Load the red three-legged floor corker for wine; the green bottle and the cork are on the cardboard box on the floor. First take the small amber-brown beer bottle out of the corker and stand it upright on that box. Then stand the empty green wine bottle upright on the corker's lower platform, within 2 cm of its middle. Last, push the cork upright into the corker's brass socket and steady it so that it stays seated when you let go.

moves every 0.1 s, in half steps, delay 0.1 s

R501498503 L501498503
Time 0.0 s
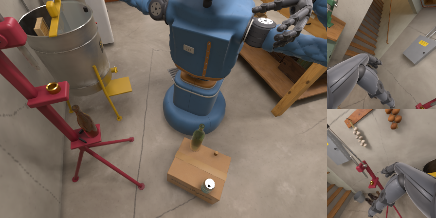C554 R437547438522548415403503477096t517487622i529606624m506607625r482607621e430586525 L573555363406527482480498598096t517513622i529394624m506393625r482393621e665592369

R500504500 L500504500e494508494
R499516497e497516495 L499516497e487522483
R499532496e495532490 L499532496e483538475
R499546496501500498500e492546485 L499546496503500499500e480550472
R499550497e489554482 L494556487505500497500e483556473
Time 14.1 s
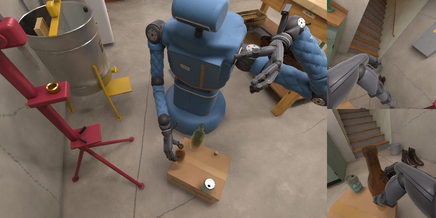C554 R524741343565569468456501410051t517513623i527581624m506580625r485572621e493704455 L567587351407533484480490597096t517513622i529394624m506393625r482393621e656620356

R532548479e488480446
R516546489e485482457
R503538497e485486468
R497524501
R497508503
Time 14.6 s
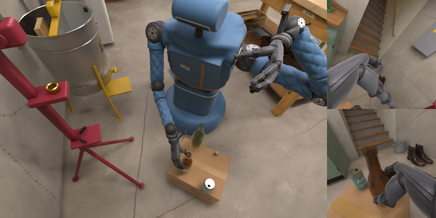C554 R536754335566569471459500409051t517513623i527581624m506580625r485572621e492699443 L567587351407533484480490597096t517513622i529394624m506393625r482393621e656620355

hold
hold
R497496501500498500500
hold
hold
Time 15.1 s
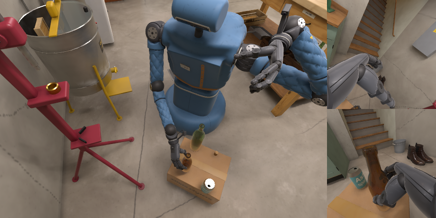C554 R535757336566569471460501409051t517513623i527581624m506580625r485572621e491699442 L567587351407533484480490597096t517513622i529394624m506393625r482393621e656620355

hold
hold
hold
R502494501
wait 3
R499498502
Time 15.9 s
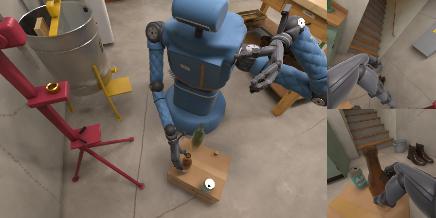C554 R535757335566570471460501408051t517513623i527581624m506580625r485572621e491699442 L567587351407533484480490597096t517513622i529394623m506393625r482393621e656620355

R499502502
R499504502
R499506502
R499508502e496492486
R499506502e496492486
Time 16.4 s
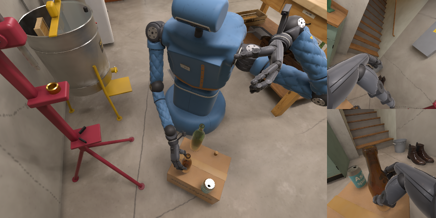C554 R535759335566569471460501408051t517513623i527581624m506580625r485572621e491698441 L567587351407533484480490597096t517513622i529394624m506393625r482393621e656620355

R499506502e499494489
R499506502e502494488
R499510504e502494488
R499494504
hold
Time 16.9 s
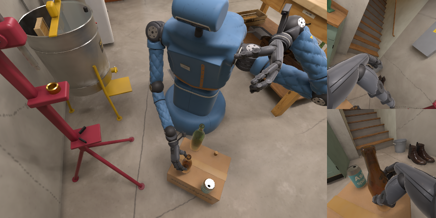C554 R536760335566569471460500408051t518513624i527581624m506580625r485572621e491697439 L567587351407533484480490597096t517513622i529394624m506393625r482393621e656620356

R501496504500500500500
hold
R499496502
hold
Rt502523497i499487499m500491498r500500499
Rt500504500i500498500m500498500r500500499
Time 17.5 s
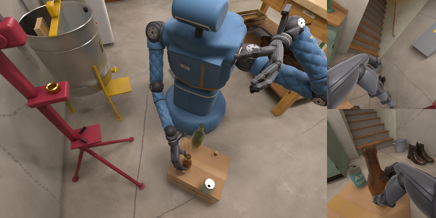C554 R535760335566569471460500408051t517513623i527581624m506580625r485572621e491697439 L567587351407533484480490597096t517513622i529394624m506393625r482393621e656620356

Rt500499500i500501500m500501500r500501500
Rt500499500i500502500m500502500r500502501
Rt500499500i500502500m500502500r500503501
Rt500499500i500502500m500503500r500503500
Rt500493499i501507500m500507500r499511500
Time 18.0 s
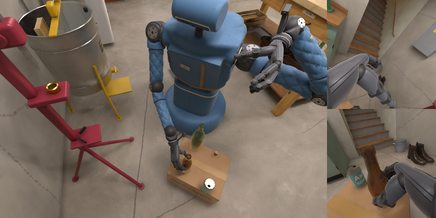C554 R535760335566569471460500408057t517510624i527584625m506583625r485574621e491697439 L567587351407533484480490597096t517513622i529394623m506393625r482393621e656620356

Rt500490500i501510500m500510500r499515500
Rt500493500i501506500m500506500r499513500
Rt500498500i500501500
R496496505t500497500i500502500m500504500r499507500
R487494508t500492500i501508500m500509500r499510500
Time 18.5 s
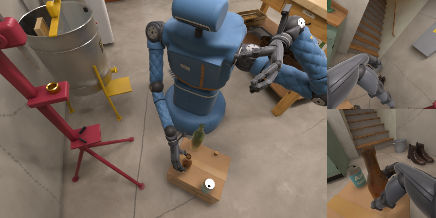C554 R535760335566569471460500408074t517501623i528592625m506592625r484591621e491697439 L567587351407533484480490597096t517513622i529394623m506393625r482393621e656620356

R472492516t500487499i501510500m500514500r499513500
R454488525t500489498i501508499m500511499r499508500
R440486535i501506499r499507500
R442482548500496500500
R455478565500492500500m500501500
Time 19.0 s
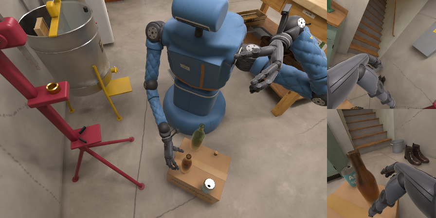C554 R524758341566570471460500408096t517487622i529605624m506606624r482606621e481699446 L567587351407533484480490597096t517513622i529394624m506393625r482393621e656620356

R477478583500486500500
R497476594499482497500e447502573
R508476597499480497500e452498570
R519472590500478500500
R533468572500472500500
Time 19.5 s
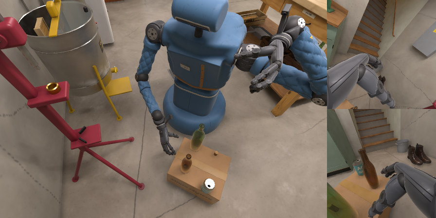C554 R521752365569570481474500404096t516487622i529606623m506607624r482607621e465700465 L567587351407533484480490597096t517513622i529394624m506393625r482393621e656620356

R544466550500470500500
R549466524500470500500
R549470506501474498500
R535478495501480498500
R523486495500488500500
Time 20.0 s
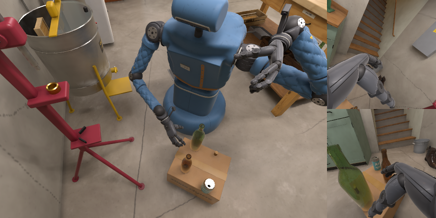C554 R533745375572569499498500400096t517487622i529606623m506607624r482607621e455695463 L567587351407533484480490597096t517513622i529394624m506393625r482393621e656620355

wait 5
R500496500
hold
hold
R500498500
hold
hold
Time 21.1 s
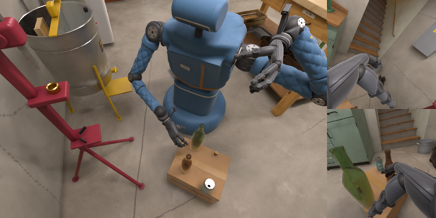C554 R534744374572570501502500400096t517487622i529606623m506607624r482607621e454694459 L567587351407533484480490597096t517513622i529394624m506393625r482393621e656620356

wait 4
R514498502
R529500501
R548504501
R563506500
R571506500
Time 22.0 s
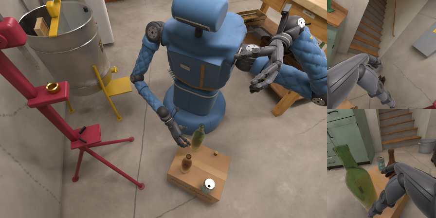C554 R540745374572570501502500400096t517487622i529606623m506607624r482607621e459697459 L567587351407533484480490597096t517513622i529394624m506393625r482393621e656620356

R567506501
R554504501
R537502502
R518498502
hold
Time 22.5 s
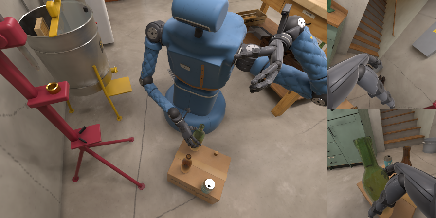C554 R555747373572569501502500400096t517487622i529606623m506607624r482607621e473702458 L567587351407533484480490597096t517513622i529394624m506393625r482393621e656620355

hold
hold
hold
hold
hold
R500498500
hold
hold
R499496502
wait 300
Rt500506501i500496501m500498500r500499500
Rt500511502i499491501m500494500r500495500
Rt500510501i499492501
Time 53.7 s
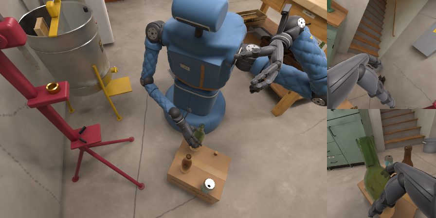C554 R556747373572570501502500400096t517488622i529605624m506607624r482607621e474702458 L567587351407533484480490597096t517513622i529394624m506393625r482393621e656620355

Rt500508500i499494500m500494500r500496500
Rt500506500i499495500m500494500r500496500
Rt500507500i500495500m500494500r500496500
Rt500507500i499495500m500494500r500496500
Rt500507500i499495500m500494500r500496500
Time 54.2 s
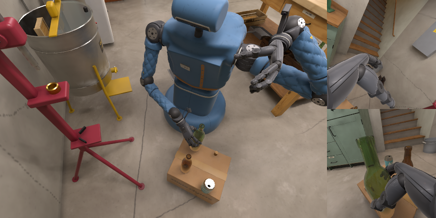C554 R556747373572570501502500400076t517502623i528593625m506597624r483599621e474702458 L567587351407533484480490597096t517513622i529394624m506393625r482393621e656620355

Rt500501500i499495500m500495500r500496500
Ri500499500m500495500r500496500
Rm500495500r500496500
Rm500495500r500496500
Rt500504500i500498500m500499500r501494500
Rt501519500i499490500m500496500r501492500
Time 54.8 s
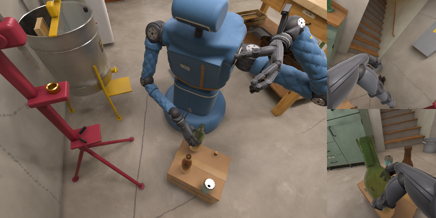C554 R556747373572570501502500400069t517504623i528590625m506588624r483592621e474702458 L567587351407533484480490597096t517513622i529394623m506393625r482393621e656620355

Rt502533496i499482499m500492499
Rt503540493i498478499m500489499
Rt503538493
Rt503538493i498476498m500486498r500497500
Ri498475498
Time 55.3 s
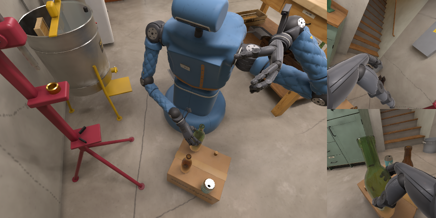C554 R557747374572570501502500400064t516508623i527589625m506589625r484584621e474702458 L567587351407533484480490597096t517513622i529394624m506393625r482393621e656620355

Rr500495499
hold
R499488502
R499476502
R496454499
R487434496498502499500t506538492r500495500
R466424489498506499500
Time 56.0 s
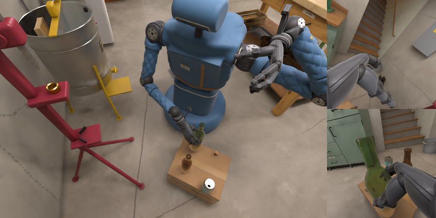C554 R556743374572570502502500400064t514508624i527589625m506589625r484583621e473702458 L567587351407533484480490597096t517513622i529394624m506393625r482393621e656620355

R446424484501508498500
R430426477500512500500
R422430474498514499500
R418432475498514499500t506538492
R415434476500512500500
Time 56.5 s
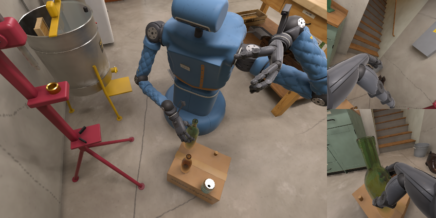C554 R543726369571570496494500400064t515508623i527589625m506588625r484582621e463698459 L567587351407533484480490597096t517513622i529394624m506393625r482393621e656620355

R414432474500512500500
R414434474500514500500
R416434474500514500500e463476496
R416434474500516500500e466476495
R415432476498518499500
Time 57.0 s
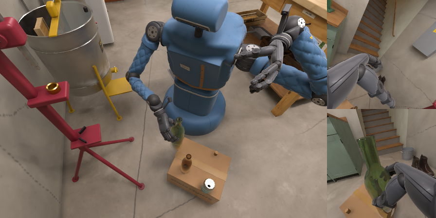C554 R520709361570570487481500402064t516508623i527589625m506588625r484582621e451692458 L567587351407533484480490597096t517513622i529394624m506393625r482393621e656620356

R414434480498522499500
R415434485500528500500
R416436487500532500500
R421438491498534499500
R428444495500536500500t506538492r500496500
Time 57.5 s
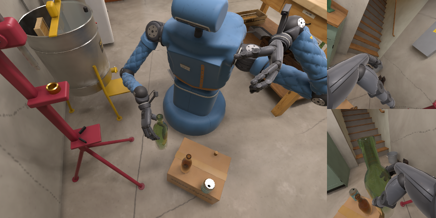C554 R494690354565570470458500409064t516508623i527589625m506588625r484582621e442685458 L567587351407533484480490597096t517513622i529394624m506393625r482393621e656620356

R435450500500538500500
R441454501500538500500
R446458503500538500500
R453462503500538500500
R456464506499536502500
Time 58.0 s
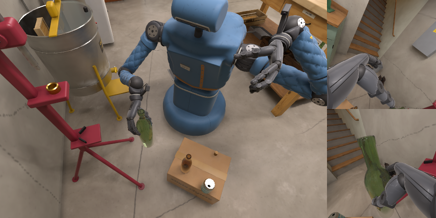C554 R476678353551569449429500430064t517508624i527589625m506588625r484582621e441684457 L567587351407533484480490597096t517513622i529394624m506393625r482393621e656620356

R460466506499536502500e483476482
R462468506500536500500e439426482
R463468509500538500500e420398480
R463472511500538500500r500498500e438404477
R465474512500538500500e464426474
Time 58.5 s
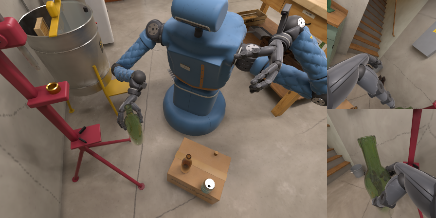C554 R465670354530570435409500458064t517508624i527589625m506588625r484581621e431671453 L567587351407533484480490597096t517513622i529394624m506393625r482393621e656620356

R467472512500538500500e481444468
R469472511500538500500e492458466
R472476510500536500500e499468464
R473476510500536500500e501466465
R475478511500536500500e501460466
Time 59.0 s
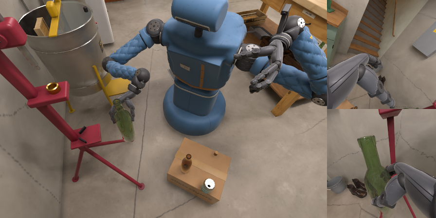C554 R455665356505570428400500493064t517508624i527589625m506588625r484582621e426656444 L567587351407533484480490597096t517513622i529394623m506393625r482393621e656620356

R480478510500534500500e498446468
R482480511500532500500e489406469
R480480510500532500500e489374469
R477478511500534500500e499374472
R477478511500534500500e513388473
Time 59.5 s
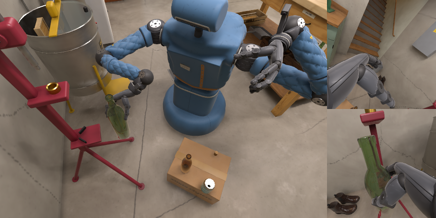C554 R448661358482570431403500525064t517508624i527589625m506588625r484582621e424635436 L567587351407533484480490597096t517513622i529394623m506393625r482393621e656620356

R477478511500536500500e524402472
R477478513498538499500e530418472
R479478512498538499500t504538492r500497500e529434476
R480480510500534500500e528450478
R482482509500530500500e527458482
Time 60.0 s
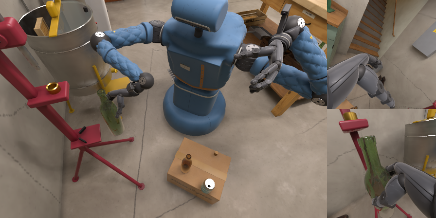C554 R441657361462569439415500553064t517508624i527589625m506588625r484582621e430610429 L567587351407533484480490597096t517513622i529394624m506393625r482393621e656620356

R489484509500522500500e519474487
R494488506500512500500e511488491
Re506498494
R499494502
hold
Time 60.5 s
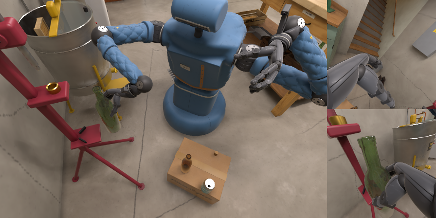C554 R437655363450570448428500569064t517508624i527589625m506588625r484582621e434603426 L567587351407533484480490597096t517513622i529394623m506393625r482393621e656620356

hold
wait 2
R501496504
hold
hold
R499494504
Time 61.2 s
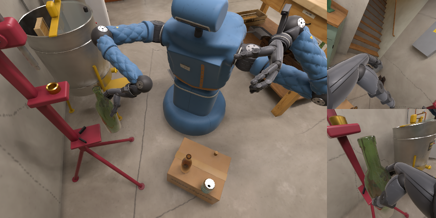C554 R437655363450570448428500569064t517508624i527589625m506588625r484582621e434603427 L567587351407533484480490597096t517513622i529394624m506393625r482393621e657620356

R491494501
R478494497e501488504
R461496491e504474508
R446494486e505468510
R435494485e498484512
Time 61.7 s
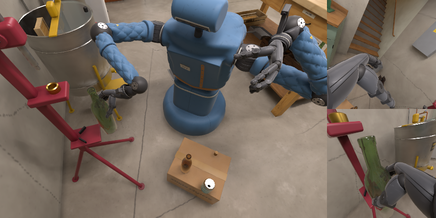C554 R431655361450570448428500569064t517508624i527589625m506588625r484582621e434600428 L567587351407533484480490597096t517513622i529394624m506393625r482393621e656620356

R432494484
R432496484
R434498484
R441496487
R453496491e492520499
